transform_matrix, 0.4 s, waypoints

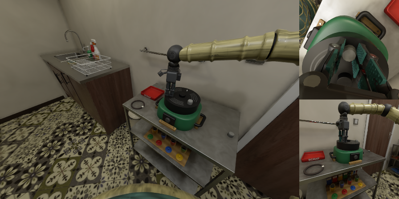R 701 -43 178, 0 0 -100, 98 -20 0, 27. Camera 136 11 530, 79 11 -60, 14 -99 0
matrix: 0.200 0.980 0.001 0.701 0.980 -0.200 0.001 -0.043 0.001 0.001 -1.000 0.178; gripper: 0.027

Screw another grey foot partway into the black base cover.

matrix: 0.886 0.463 0.002 0.701 0.463 -0.886 0.001 -0.042 0.002 0.000 -1.000 0.178; gripper: 0.000
